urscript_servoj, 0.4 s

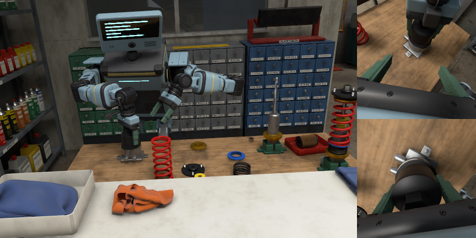R joints 124 -4 -85 61 86 -95 -71, 574 63 94, -1 -1 -100, -69 -72 1, 77. L joints 103 67 -58 132 -98 60 13, 489 182 170, 44 -55 -71, -78 -62 0, 97. Torso joints 271. Base. Camera 1808 442 683, -92 -12 -37, -10 99 -5
servoj([2.1644, -0.0644, -1.4771, 1.0686, 1.5063, -1.6496, -1.2449]) # right
rq_move(77) # right
servoj([1.7991, 1.1682, -1.0176, 2.3035, -1.7144, 1.0416, 0.2218]) # left
rq_move(30) # left
set_torso([0.271])
set_base([0.000, 0.000, 0.0000])

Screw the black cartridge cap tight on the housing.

servoj([2.1634, -0.0700, -1.4772, 1.0538, 1.5119, -1.6524, -0.3176]) # right
rq_move(100) # right
servoj([1.7978, 1.1686, -1.0181, 2.3034, -1.7150, 1.0405, 0.2213]) # left
